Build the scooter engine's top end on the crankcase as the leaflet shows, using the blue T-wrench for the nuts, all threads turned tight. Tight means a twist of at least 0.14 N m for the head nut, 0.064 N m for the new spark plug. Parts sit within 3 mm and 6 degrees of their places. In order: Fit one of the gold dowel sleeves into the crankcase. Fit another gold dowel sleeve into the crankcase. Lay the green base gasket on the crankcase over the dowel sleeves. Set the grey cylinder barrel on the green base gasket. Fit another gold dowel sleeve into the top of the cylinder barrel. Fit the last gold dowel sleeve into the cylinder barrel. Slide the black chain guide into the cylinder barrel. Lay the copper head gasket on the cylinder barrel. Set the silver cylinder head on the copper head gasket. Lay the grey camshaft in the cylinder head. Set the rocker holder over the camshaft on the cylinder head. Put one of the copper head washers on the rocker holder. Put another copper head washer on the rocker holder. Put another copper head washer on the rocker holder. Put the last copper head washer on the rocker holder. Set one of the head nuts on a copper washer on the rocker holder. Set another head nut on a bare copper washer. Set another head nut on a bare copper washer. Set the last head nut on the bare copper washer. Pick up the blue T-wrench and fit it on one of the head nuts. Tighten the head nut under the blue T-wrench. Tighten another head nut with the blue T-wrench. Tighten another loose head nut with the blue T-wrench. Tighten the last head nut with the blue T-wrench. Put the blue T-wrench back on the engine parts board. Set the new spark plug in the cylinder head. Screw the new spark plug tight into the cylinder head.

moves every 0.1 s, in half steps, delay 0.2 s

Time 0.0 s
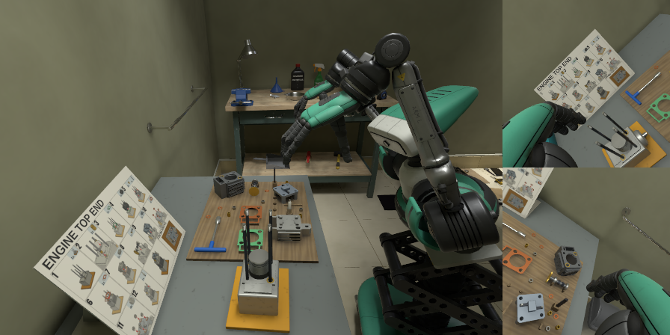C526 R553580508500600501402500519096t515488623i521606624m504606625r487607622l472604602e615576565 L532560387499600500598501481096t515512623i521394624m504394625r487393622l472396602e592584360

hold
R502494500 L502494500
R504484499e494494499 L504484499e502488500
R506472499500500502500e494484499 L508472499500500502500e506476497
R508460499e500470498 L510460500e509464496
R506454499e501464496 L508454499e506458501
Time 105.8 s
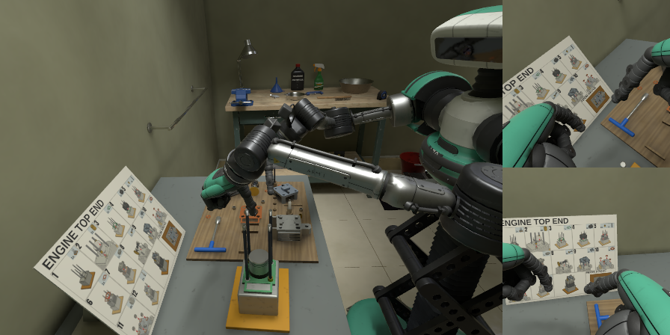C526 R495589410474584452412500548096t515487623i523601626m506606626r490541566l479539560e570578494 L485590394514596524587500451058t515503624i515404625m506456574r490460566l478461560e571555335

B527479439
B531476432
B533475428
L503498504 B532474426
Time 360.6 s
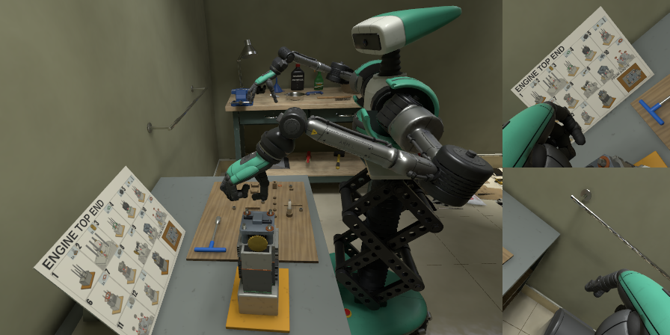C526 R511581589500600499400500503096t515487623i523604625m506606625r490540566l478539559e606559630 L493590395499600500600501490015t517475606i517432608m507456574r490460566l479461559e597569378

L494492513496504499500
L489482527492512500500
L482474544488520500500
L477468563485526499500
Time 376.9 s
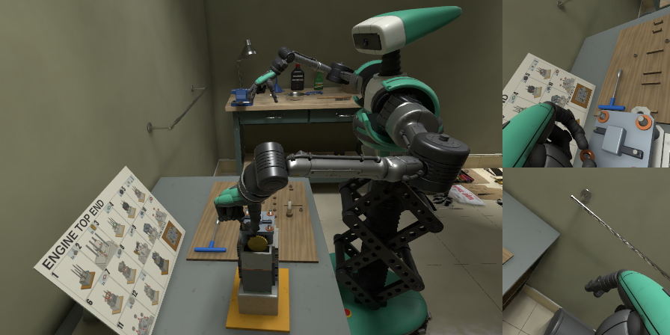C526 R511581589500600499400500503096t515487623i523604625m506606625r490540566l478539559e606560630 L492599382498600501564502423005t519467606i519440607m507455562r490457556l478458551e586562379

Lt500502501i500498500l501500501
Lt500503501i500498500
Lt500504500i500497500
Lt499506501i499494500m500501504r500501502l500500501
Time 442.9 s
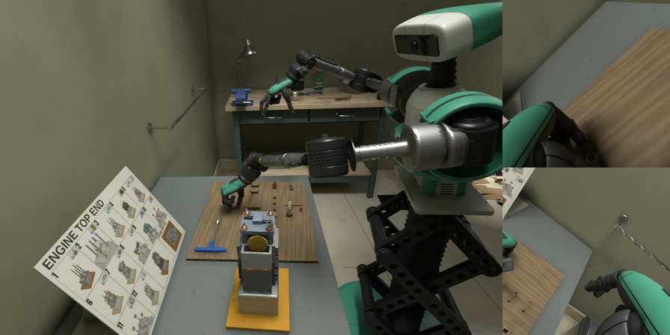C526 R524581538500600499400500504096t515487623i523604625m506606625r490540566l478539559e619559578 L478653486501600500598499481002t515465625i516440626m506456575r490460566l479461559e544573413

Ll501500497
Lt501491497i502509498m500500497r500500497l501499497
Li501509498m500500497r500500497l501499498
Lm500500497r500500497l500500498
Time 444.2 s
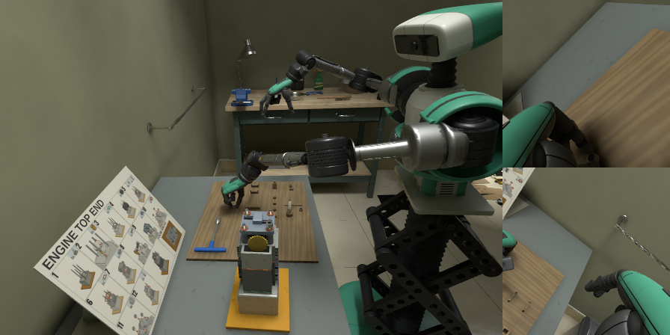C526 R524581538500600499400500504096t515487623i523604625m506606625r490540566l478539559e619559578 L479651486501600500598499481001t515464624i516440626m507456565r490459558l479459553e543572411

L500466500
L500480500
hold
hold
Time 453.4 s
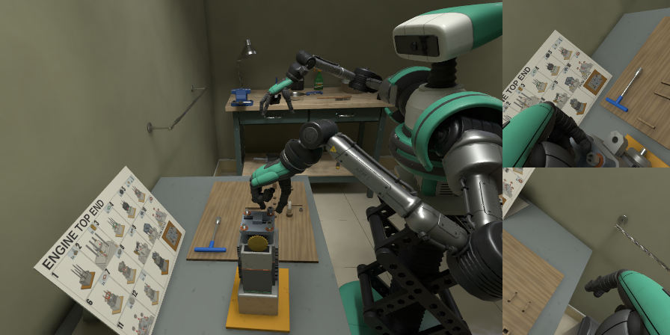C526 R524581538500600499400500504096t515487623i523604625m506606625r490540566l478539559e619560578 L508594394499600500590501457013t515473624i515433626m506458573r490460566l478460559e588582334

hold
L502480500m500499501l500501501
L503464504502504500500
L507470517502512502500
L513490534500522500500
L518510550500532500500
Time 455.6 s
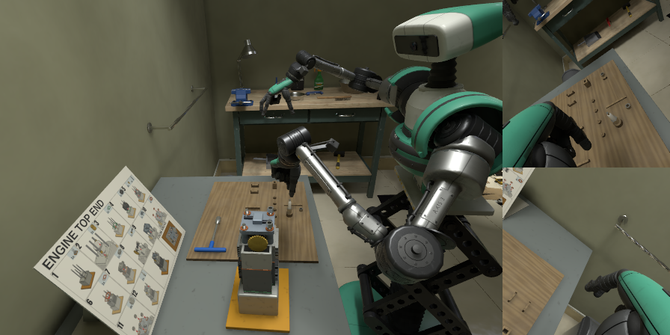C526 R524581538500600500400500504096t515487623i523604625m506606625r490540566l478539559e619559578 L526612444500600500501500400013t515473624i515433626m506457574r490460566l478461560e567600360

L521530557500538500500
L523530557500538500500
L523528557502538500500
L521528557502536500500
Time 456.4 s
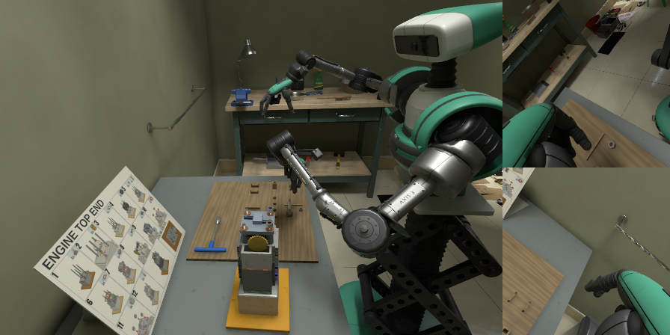C526 R524581538500600500400500504096t515487623i523604625m506606625r490540566l478539559e619559578 L535625469500600500447500415013t515473624i515433626m506457574r490460566l478461560e558605384

L511578526500518500500
L506572511
L502552502
L502528500502500502500
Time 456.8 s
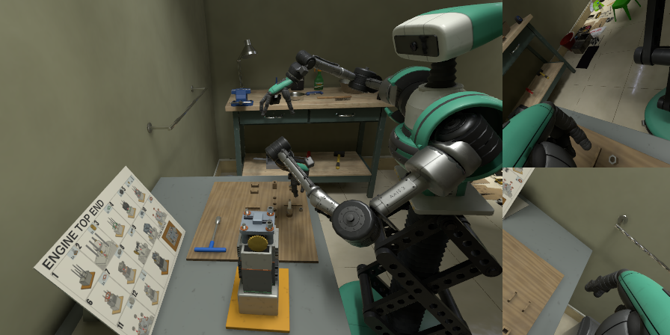C526 R524582538500600499400500504096t515487623i523604625m506606625r490540566l478539559e619560578 L538639477501600499433500426013t515473624i515433626m506457574r490460566l478461560e559608391

hold
hold
hold
L507512505
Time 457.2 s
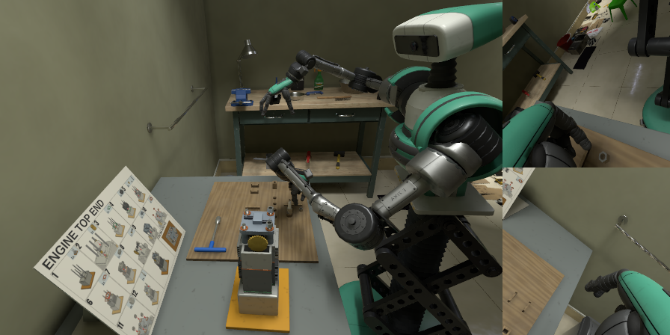C526 R524581538500600499400500504096t515487623i523604625m506606625r490540566l478539559e619559578 L538644478500600500432500426013t515473624i515433626m506457574r490460566l478461560e560609391

L512526508
L509530506
L505528503
L502524502
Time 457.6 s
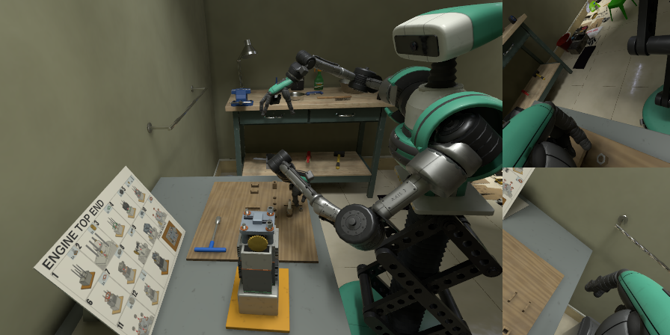C526 R524581538500600499400500504096t515487623i523604625m506606625r490540566l478539559e619560578 L540648479500600500433500426013t515473624i515433626m506457574r490460566l478461560e561611391

L502518500
L500510500
hold
hold
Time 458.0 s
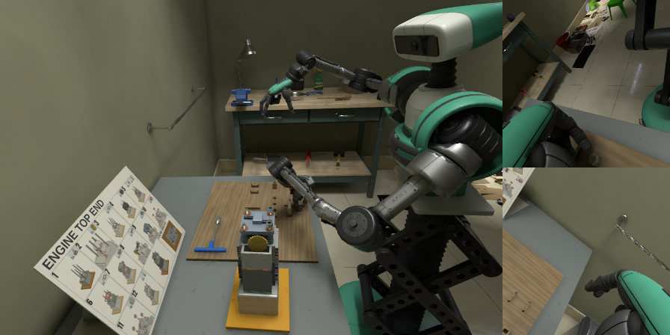C526 R524581538500600499400500504096t515487623i523604625m506606625r490540566l478539559e619560578 L540653479500600500433500426013t515473624i515433626m506457574r490460566l478461560e562612392

Lt500499500i501505499
Lt500496501i501507500
hold
Lt500496500i500505500
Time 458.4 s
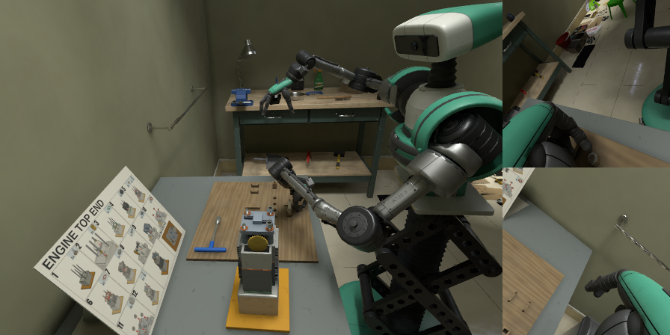C526 R524581538500600499400500504096t515487623i523604625m506606625r490540566l478539559e619560578 L540653479500600500433500426010t515472624i516437626m506457574r490460566l478461560e562612392

Lt500494500i501507500
Lt500494500i501506500
Lt500499499i500503499
Lt501495498i501506497m500500499r500500499l501500499
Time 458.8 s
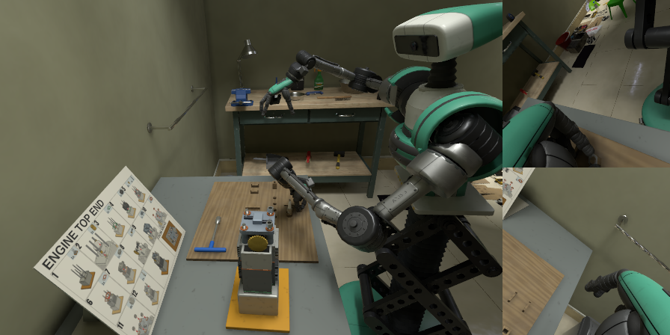C526 R524581538500600499400500504096t515487623i523604625m506606625r490540566l478539559e619559578 L540653479500600500433500426003t515467625i516443627m506457574r490460566l478461560e562612392

Lt501492497i502509496m500500497r500500497l501500497
Li501507498
Lm500500497r500500497l501500497
Lm500500497r500500497l501499497
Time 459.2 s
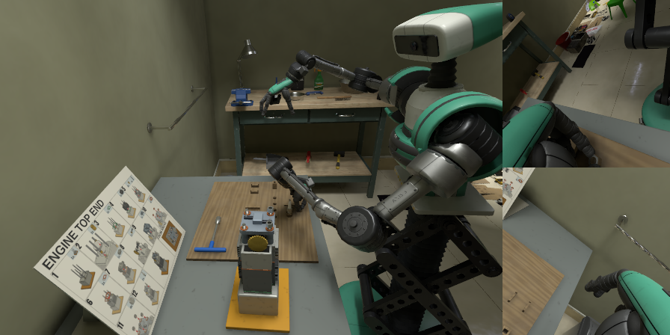C526 R524581538500600499400500504096t515487623i523604625m506606625r490540566l478539559e619560578 L540653479500600500433500426002t515467624i517444625m506456572r490460564l479461557e562612392

Lm500500497r500500497
hold
L502498500i501508497m500500497r500499497l500499498
L502492500
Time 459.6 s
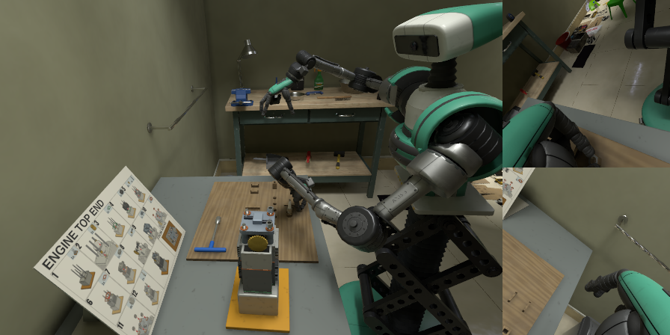C526 R524581538500600499400500504096t515487623i523604625m506606625r490540566l478539559e619560578 L540653479500600500433500426002t515467624i516444626m506456568r490460561l479460554e562612392

L500484500
L500474500m500499498r500499499l500499499
L500464500
L498462500i500501500r500499499
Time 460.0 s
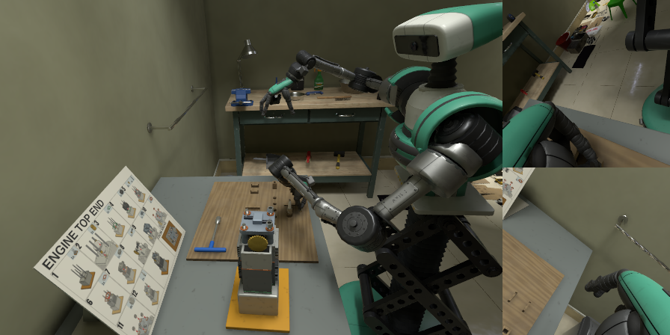C526 R524581538500600499400500504096t515487623i523604625m506606625r490540566l478539559e619560578 L540649479500600500433500426000t516461623i517450623m506456566r490459558l479459552e562611391

L500466500t499503502i499496502m500501509r500501508l500502507
L500480500t500500502i500499502m500501510
Lt500498501i500501501
L500498500t500495500
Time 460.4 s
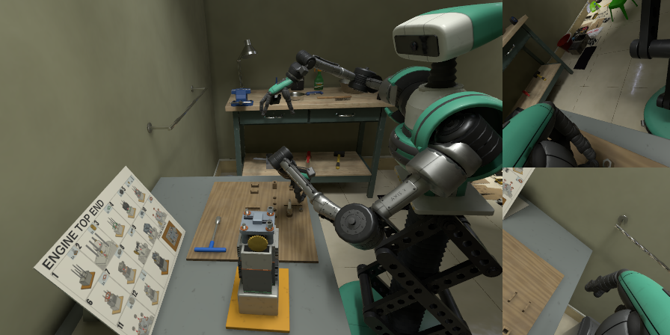C526 R524581538500600499400500504096t515487623i523604625m506606625r490540566l478539559e619559578 L540643479500600500433500426000t515463624i516447626m506457572r490460564l479461558e560610391

Lt500498499i500503499
Lt500494498i501507498m500500498r500500499l501500499
Lt500494498m500500497r500500497l501500497
Lt500495499i501505499r500500498l501500498
L495500495t500498499i500501499l500500499
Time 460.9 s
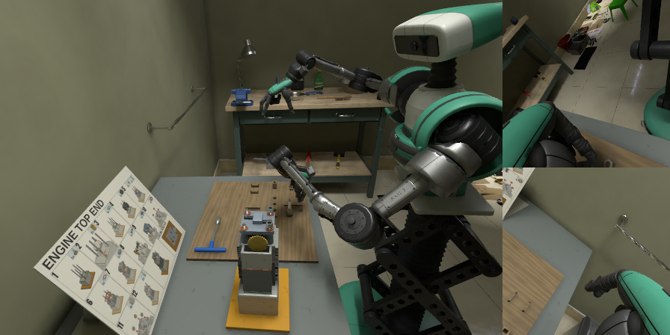C526 R524581538500600499400500504096t515487623i523604625m506606625r490540566l478539559e619560578 L540643479500600500433500426000t515461624i517450625m506456573r490459565l479461558e560609392

L490500488t500505500i499492501m500500501r500500501l500500501
L491500487500502500500t500510500i498483502m500500502r500500502l500500502
Lt500510500i498484500m500500502
Li499488499l500500502
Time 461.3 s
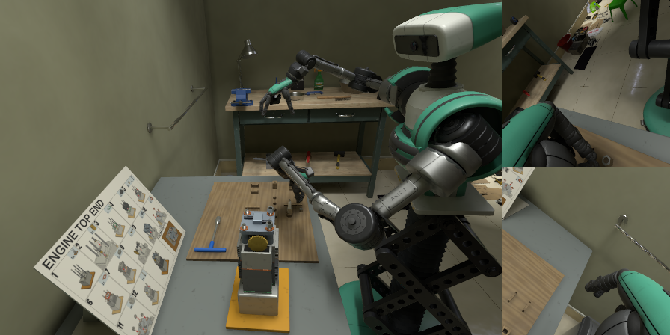C526 R524581538500600499400500504096t515487623i523604625m506606625r490540566l478539559e619560578 L539643477500600500432500427000t515466624i516446626m506456573r490460565l479461558e560609391

Lm500500501
hold
hold
hold
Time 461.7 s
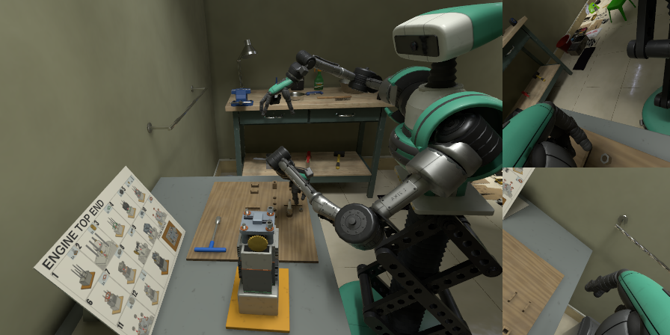C526 R524581538500600499400500504096t515487623i523604625m506606625r490540566l478539559e619560578 L539643477500600500432500427012t515472624i515434625m506456574r490459566l479461560e560609391

hold
L502508502500506500500
L505518503500512500500
L507524507500516500500
L507526507500516500500
L505526503500512500500
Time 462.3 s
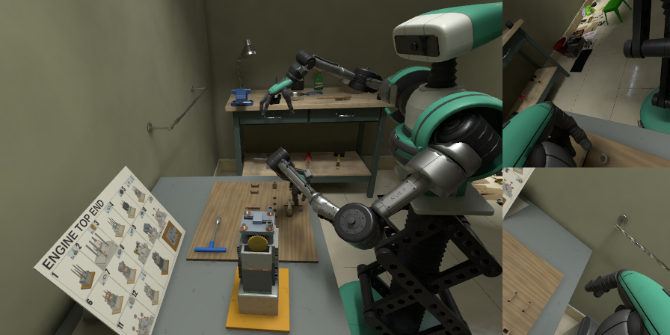C526 R524581538500600499400500504096t515487623i523604625m506606625r490540566l478539559e619560578 L539645477500600500429500430013t515473624i515434625m506456574r490459566l479461560e560609392

L502526500
L502522500
L500518500
hold
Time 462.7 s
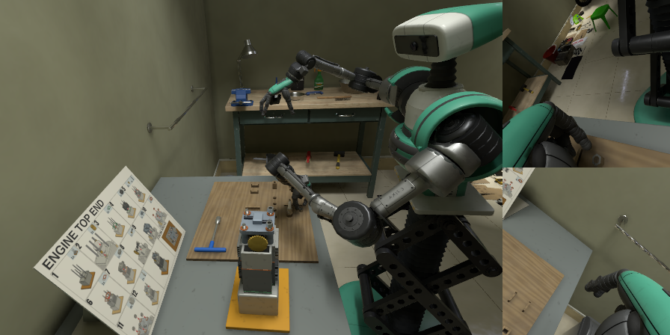C526 R524581538500600499400500504096t515487623i523604625m506606625r490540566l478539559e619560578 L540651478500600500423500436013t515473624i515434625m506456574r490459566l479461560e560610394

L500502500
Lt500496500i500502500
Lt500494500i500504500
Li500505500
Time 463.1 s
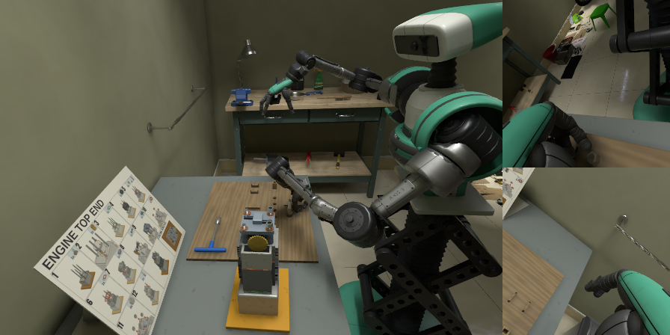C526 R524581538500600499400500504096t515487623i523604625m506606625r490540566l478539559e619560578 L540653478500600500423500436012t515472624i515434625m506456574r490459566l479461560e561611394

Lt500495500i500505500
Lt500496500i500505500
Lt500496500i500505500
Lt500498499i500502499
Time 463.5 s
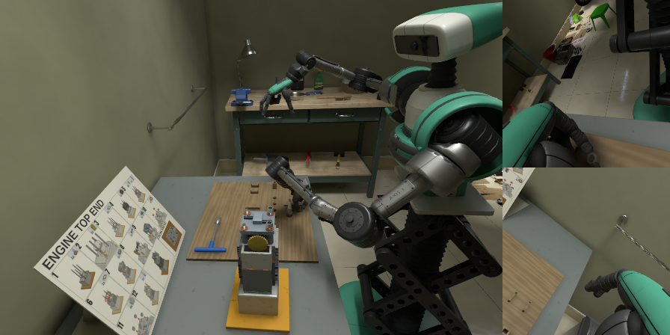C526 R524581538500600499400500504096t515487623i523604625m506606625r490540566l478539559e619560578 L540653478500600500423500436003t515466625i515440626m506456574r490459566l479461560e561611394

Lt501494498i501506498m500500498r500500499l500500498
Lt501493497i501507497m500500497r500500497
Lt501492498i501507498m500500497l501500497
Lm500500497r500500497
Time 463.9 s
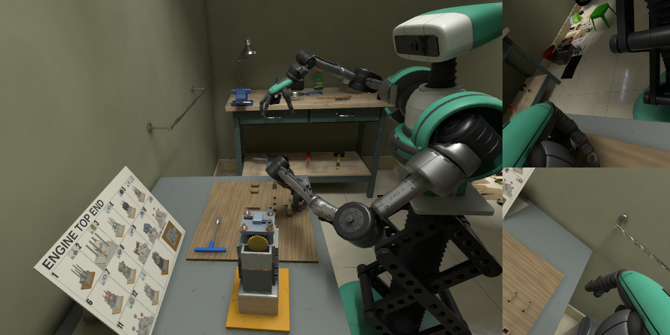C526 R524581538500600499400500504096t515487623i523604625m506606625r490540566l478539559e619560578 L540653478500600500423500436001t515465624i516441625m506456573r490459564l479461558e561611394

Lm500500497r500500497l501500498
Lm500500497l500500498
Lm500500497r499500497l500500498
hold
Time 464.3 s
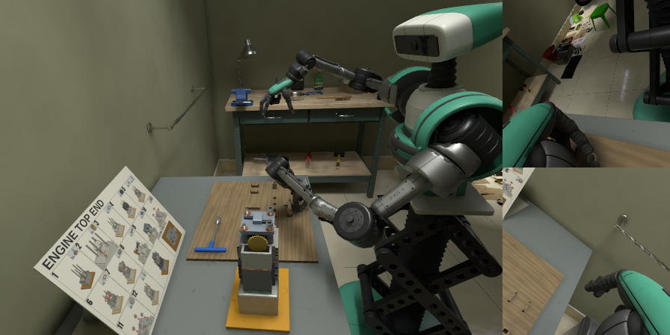C526 R524581538500600499400500504096t515487623i523604625m506606625r490540566l478539559e619560578 L540653478500600500423500436001t515465624i516441625m507456569r491460561l479460555e561611394

L502492500m500500497r500499498l500499498
L502484500
L500472500
L498464500m500500499r499499499l500499499
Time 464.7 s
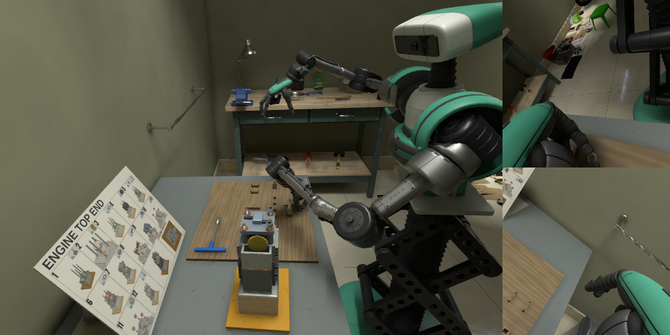C526 R524581538500600499400500504096t515487623i523604625m506606625r490540566l478539559e619560578 L540652478500600500423500436001t515465624i516441625m507456566r490459558l479460553e561610394

L498462500
L500466500
L502480500
L502492500500500498500
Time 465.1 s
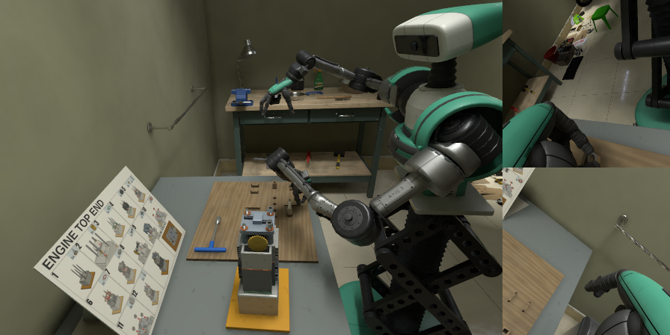C526 R524581538500600499400500504096t515487623i523604625m506606625r490540566l478539559e619559578 L540644478500600500423500436001t515465624i516441625m507456565r490458557l478459552e559609394

L500498500
hold
L500496500
L500478500
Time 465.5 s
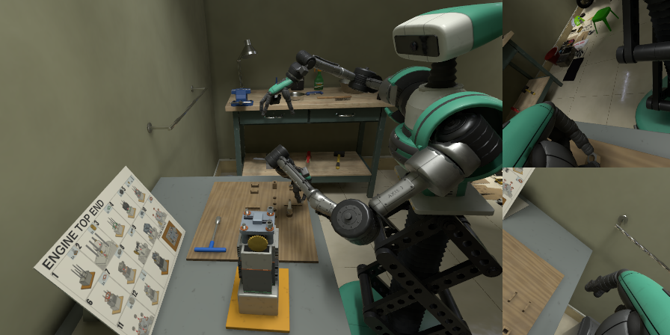C526 R524581538500600499400500504096t515487623i523604625m506606625r490540566l478539559e619560578 L540643478501600500423501436001t515465624i516441625m507456565r490458557l478459552e559608394

L500456500
L500428500
L500406500
L500394500
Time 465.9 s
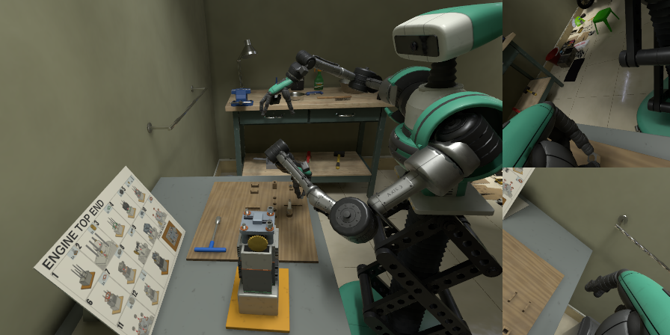C526 R524581538500600499400500504096t515487623i523604625m506606625r490540566l478539559e619560578 L540634478501600500423501436001t515465624i516441625m507456565r490458557l478459552e557606395

L500392498500498500500e471458510
L491396487500492500500e467444488
L485406472498482500500e472448473
L478436457498472500500e490472457
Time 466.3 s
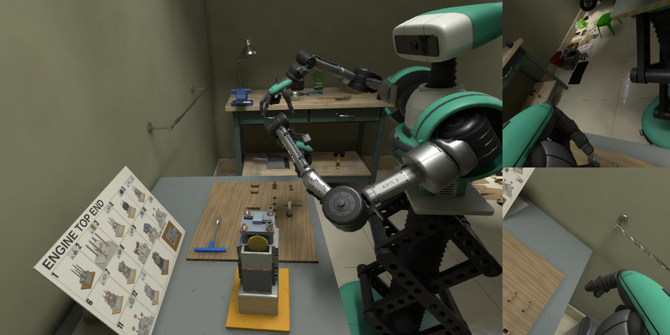C526 R524581538500600499400500504096t515487623i523604625m506606625r490540566l478539559e619559578 L539611477500600501425500434001t515465624i516441625m507456565r490458557l478459552e551597395

L471468446500466498500
L469486443500462498500
L469490443498462500500
L467490443498462500500
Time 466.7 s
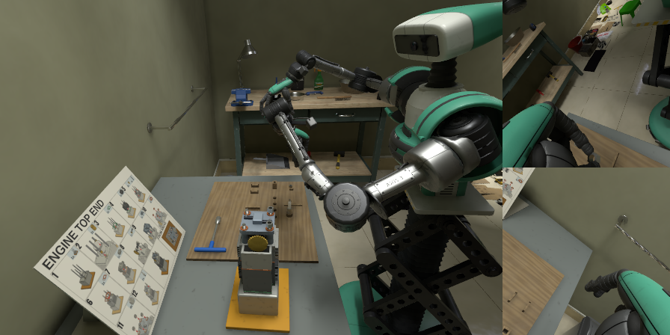C526 R524581538500600499400500504096t515487623i523604625m506606625r490540566l478539559e619559578 L534602467500600500443500418001t515465624i516441625m507456565r490458557l478459552e551593384

L467490443498462500500
L469492443498462500500
L469492443498462500500
L469490443500462500500
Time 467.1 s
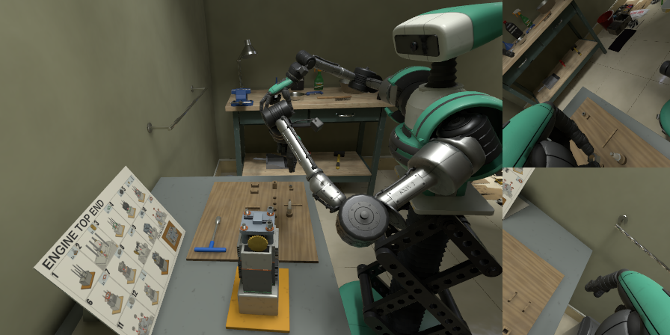C526 R524581538500600499400500504096t515487623i523604625m506606625r490540566l478539559e619559578 L527600454500600499469499405001t515465624i516441625m507456565r490458557l478459552e555593372

L469490443500462500500
L469490443498462500500
L469490443498462500500
L469490445498462500500
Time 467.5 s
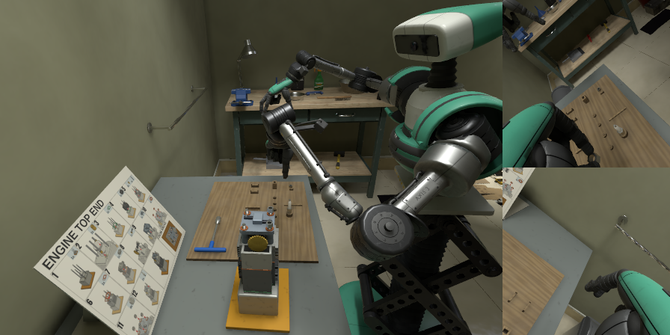C526 R524581538500600499400500504096t515487623i523604625m506606625r490540566l478539559e619559578 L521598443501600499493499400001t515465624i516441625m507456565r490458557l478459552e559591363

L469490445498462500500
L467490443498462500500e523494469
L469490443498462500500
L469490443498462500500
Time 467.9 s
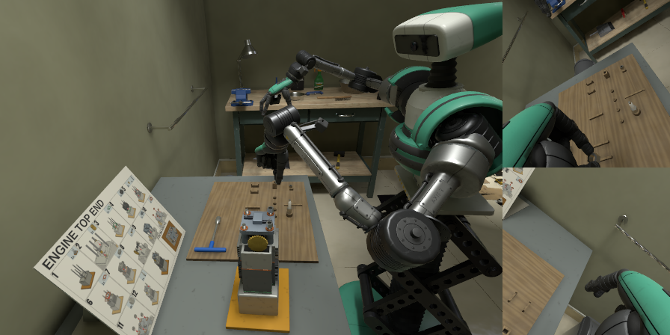C526 R524581538500600499400500504096t515487623i523604625m506606625r490540566l478539559e619559578 L513596429501600499526498403001t515465624i516441625m507456565r490458557l478459552e565588353

L469490443500462500500
L467490443500462500500
L467490443498462500500
L469490443498462500500
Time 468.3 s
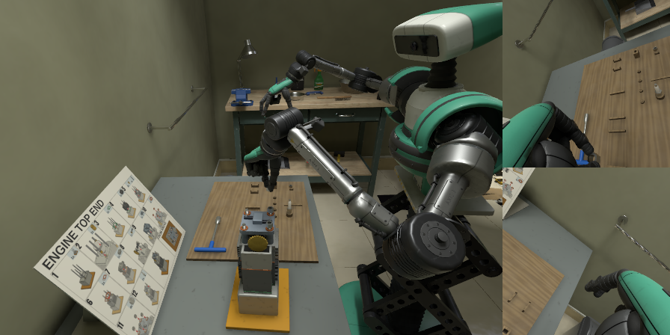C526 R524581538500600499400500504096t515487623i523604625m506606625r490540566l478539559e619560578 L506594417502600499552498415001t515465624i516441625m507456565r490458557l478459552e570585346

L469490443498462498500
L469490443498462498500
L469490443498462500500
L469490445498462500500
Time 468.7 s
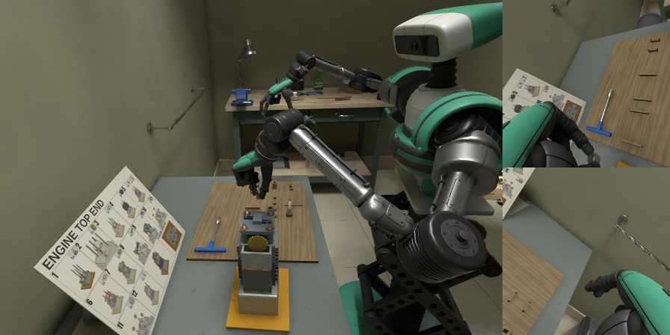C526 R524581538500600499400500504096t515487623i523604625m506606625r490540566l478539559e619560578 L499592404504600499574497433001t515465624i516441625m507456565r490458557l478459552e573582342

L470490449498464500500
L476492458498472500500
L484496470500480500500
L493498485500490500500
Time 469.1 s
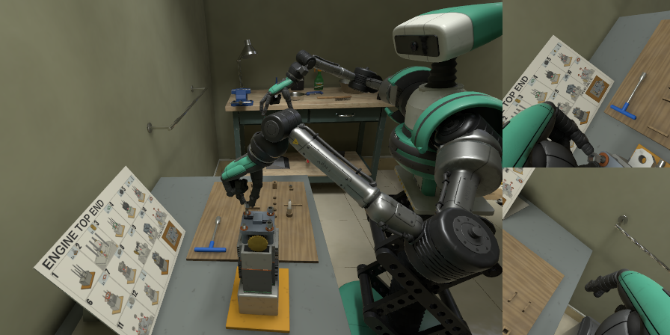C526 R524581538500600499400500504096t515487623i523604625m506606625r490540566l478539559e619560578 L493590393504600499589496454001t515465624i516441625m507456565r490458557l478459552e575579341

hold
hold
hold
L503502507
L505504513
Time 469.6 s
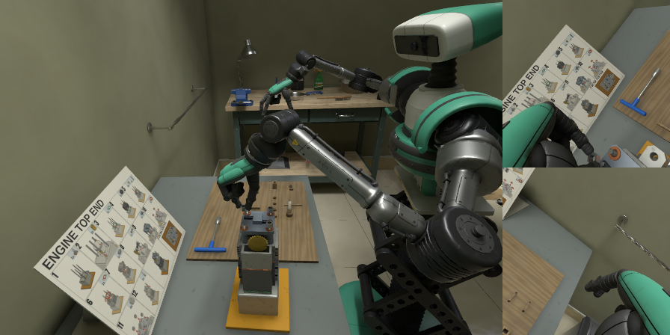C526 R524581538500600499400500504096t515487623i523604625m506606625r490540566l478539559e619560578 L492590391504600499591496458001t515465624i516441625m507456565r490458557l478459552e575579340

L505506517498500498500
L507506517
L507506515
L505506513
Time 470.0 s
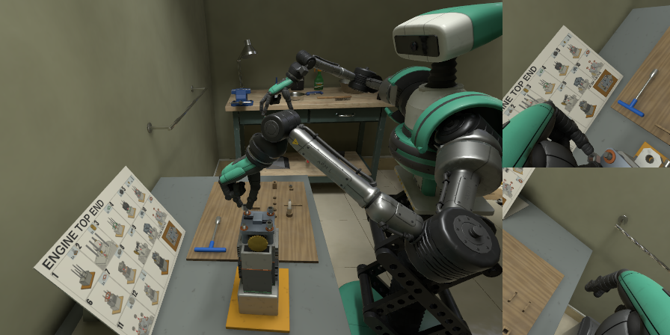C526 R524581538500600499400500504096t515487623i523604625m506606625r490540566l478539559e619560578 L493591394505600498591495458001t515465624i516441625m507456565r490458557l478459552e574580341

L504504509
hold
hold
hold
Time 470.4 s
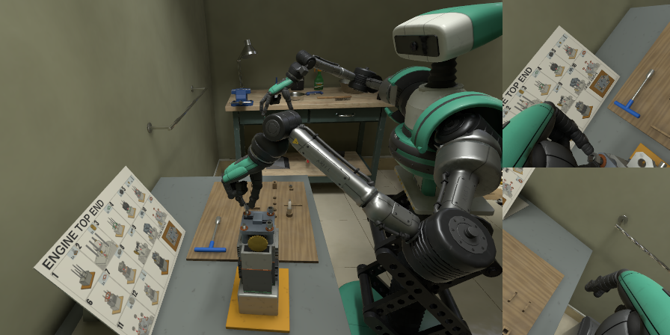C526 R524581538500600499400500504096t515487623i523604625m506606625r490540566l478539559e619560578 L494592396505600498591495458001t515465624i516441625m507456565r490458557l478459552e574580341

L500498500500500498500
hold
hold
L500500498
L500502498
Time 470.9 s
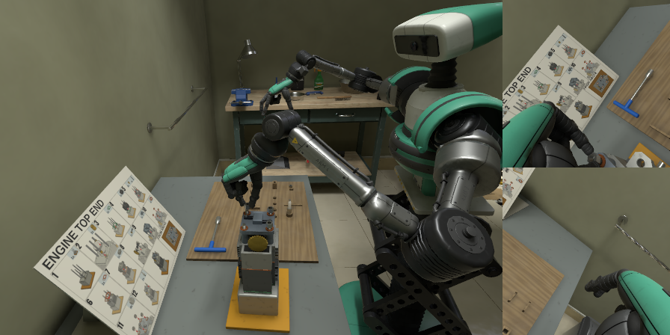C526 R524581538500600499400500504096t515487623i523604625m506606625r490540566l478539559e619560578 L494592396506600498591494458001t515465624i516441625m507456565r490458557l478459552e573580342

L498504498
L498506498
L498506498
hold
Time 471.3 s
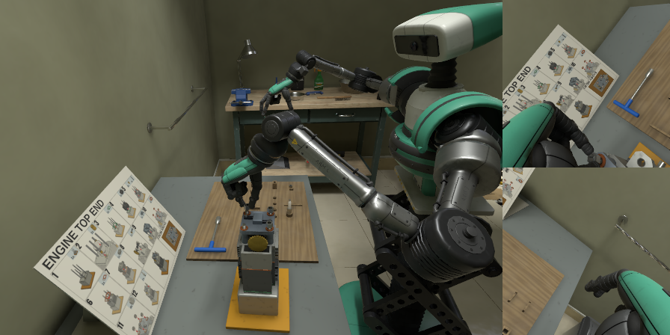C526 R524581538500600499400500504096t515487623i523604625m506606625r490540566l478539559e619560578 L494592396506600498591494458001t515465624i516441625m507456565r490458557l478459552e574580342

L500502500
L500504500
L500508500
hold
